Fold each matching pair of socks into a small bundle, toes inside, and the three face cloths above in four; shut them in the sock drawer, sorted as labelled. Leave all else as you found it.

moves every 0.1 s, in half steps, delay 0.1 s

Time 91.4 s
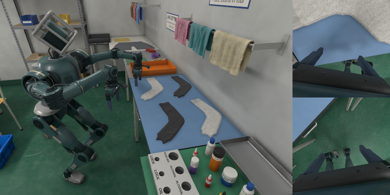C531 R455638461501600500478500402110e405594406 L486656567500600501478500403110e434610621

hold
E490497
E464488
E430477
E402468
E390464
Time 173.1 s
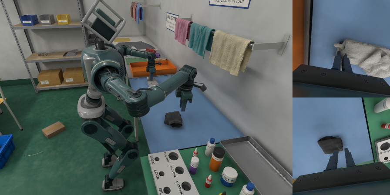C531 R551629436500600508506508401022e495587384 L513662596499600505526505404006e451606634

L506460477513504505500
R500500500 L508462473516504504500
L510462465516504504500e552482480
L512462458516506504500e559468475
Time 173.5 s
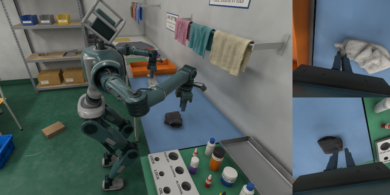C531 R551629436500600508506508401022e495587384 L515654591496599514524514404006e459605631

L511464453516506504500e563456470
L512472451516506504500e564452464
L512482451516506504500e561456461
L512490451516506504500e560462455
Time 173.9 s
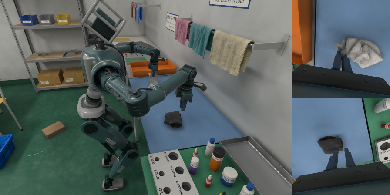C531 R551629436500600508506508401022e495587384 L517646582495597526520526405006e471596625

Re500500500 L511500447516506504500e560460449
L509510447518506502500e560458440
L507514446518508502500e557458435
L505518446518508502500e554462431
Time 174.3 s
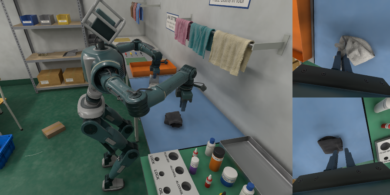C531 R551629436500600508506508401022e495587384 L519646571494592538515538409006e484588614

L504522450516506504500e548466429
L502526455516506502500e542476430
L503530464514506501500e533486438
L503532470510506500500e527500447
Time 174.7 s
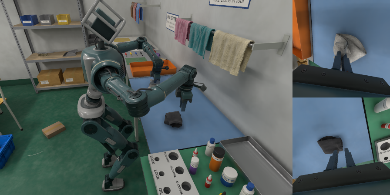C531 R551629436500600508506508401022e495587384 L520651561494587549510550414006e494581600

L502532476508504502500
L501530480508504502500
L499526485506504499500
L498522489504504499500
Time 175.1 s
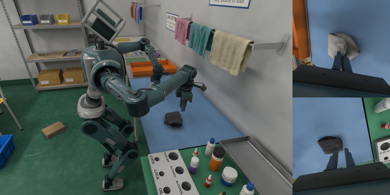C531 R551629436500600508506508401022e495587384 L521657555495583556506556417006e499583590

L499512494502502500500
hold
hold
hold
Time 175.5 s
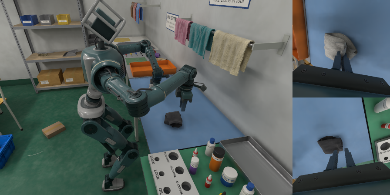C531 R551629436500600508506508401022e495587384 L520660554496582557505557418006e500585588

L500500500500500500518
hold
hold
hold
hold
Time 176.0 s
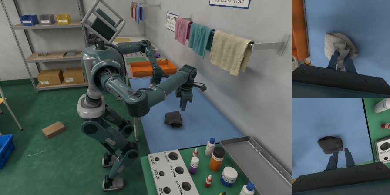C531 R551629436500600508506508401022e495587384 L520660554496582557505557418024e500585588

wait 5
L503490488
L503478478498500500500
L504464468496500499500e504464474
L502454467494500499500e499446479
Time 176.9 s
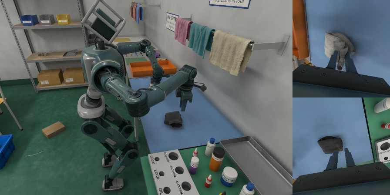C531 R551629436500600508506508401022e495587384 L521657551496582557505557418024e501584586

L493446478486498497500
L483442492479496493500
L475440508472494489500
L468442515468494486500
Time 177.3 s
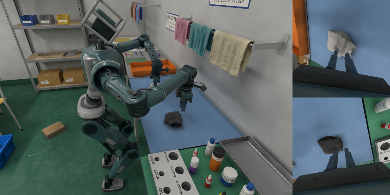C531 R551629436500600508506508401022e495587384 L519646547499588547509547412024e498574588

L466446521468494486500
L467450527470492487500
L469456536470492487500
L468460546472494487500
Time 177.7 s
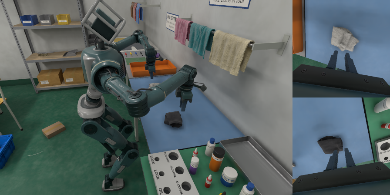C531 R551629436500600508506508401022e495587384 L512634552507596526517525405024e487569606

L469466552474494488500
L473472553478494489500
L479482546481496491500
L485488536487496495500
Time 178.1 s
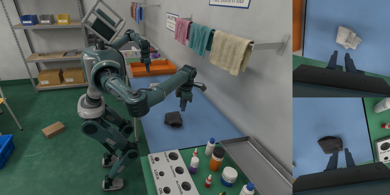C531 R551629436500600508506508401022e495587384 L506628562515599508522505403024e468571624

L493494521493498496500
hold
L500500500
hold
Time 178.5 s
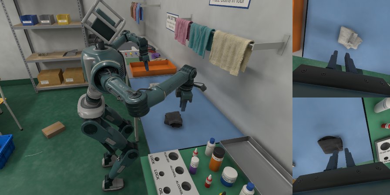C531 R551629436500600508506508401022e495587384 L505626566517598504523500403024e459574630

E500498
E500481
E500454
E500428
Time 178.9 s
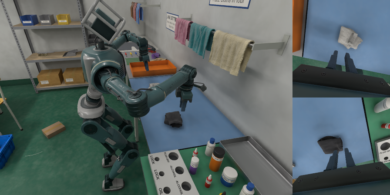C531 R551629436500600508506508401022e495587384 L504626566517598504523500403024e459574630

E500418
E500431
hold
hold
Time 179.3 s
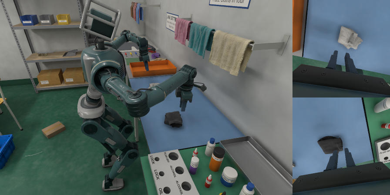C531 R551629436500600508506508401022e495587384 L504626566517598504523500403024e459574630

hold
hold
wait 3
B499499500
B496496500
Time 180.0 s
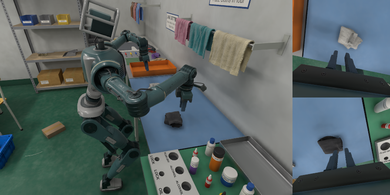C531 R551629436500600508506508401022e495587384 L504626566517598504523500403024e459574630

B491492500
B486487500
B481483499
B477479499
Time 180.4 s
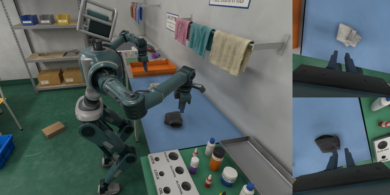C531 R548629431500600508506508401022e492587380 L501627561517598504523500403024e457574626

B472475499
B468471499
B465468499
B463465499
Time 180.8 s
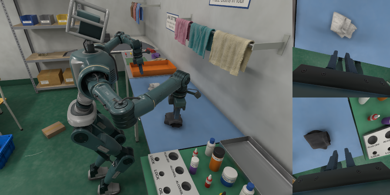C531 R538629417500600508506508401022e484587368 L492627548517598504523500403024e449574614

B461464499
B459462499
B457461499
B456460499
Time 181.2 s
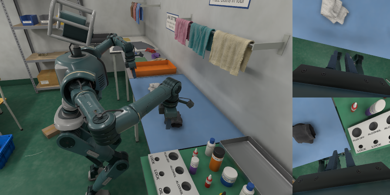C531 R526629398500600508506508400022e471587349 L480627529517598504522500403024e437574595

B457461499
B458462499
B460463499
B461464499
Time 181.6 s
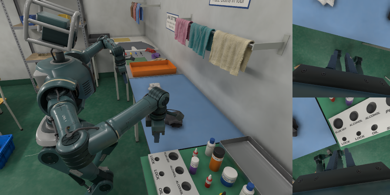C531 R512629378500600508505508400022e457587329 L466627508517598504522500402024e423574575

B464467499
B466470499
B470473499
B474476499
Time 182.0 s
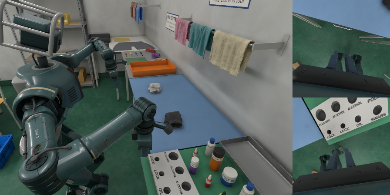C531 R500629361500600508505508400022e444587312 L455626492517598504522500402024e412574558

B479480499
B484485500
B488489500
B493494500
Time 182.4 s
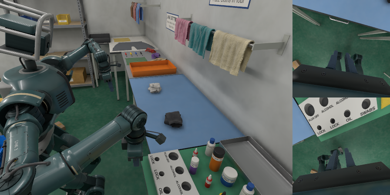C531 R493629351500600508505508400022e437587301 L449626482517598504522500402024e405574547

hold
hold
hold
hold
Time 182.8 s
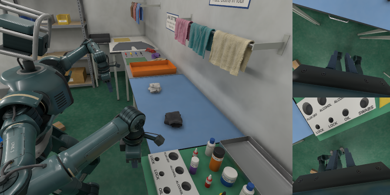C531 R493629350500600508505508400022e436587299 L448627481517598504522500402024e403574545

hold
E504505
E517525
E537554
E552577
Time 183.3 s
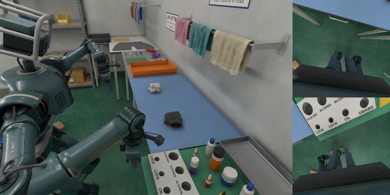C531 R493629350500600508505508400022e436587299 L448626481517598504522500402024e403574545

E555581
E542562
hold
hold
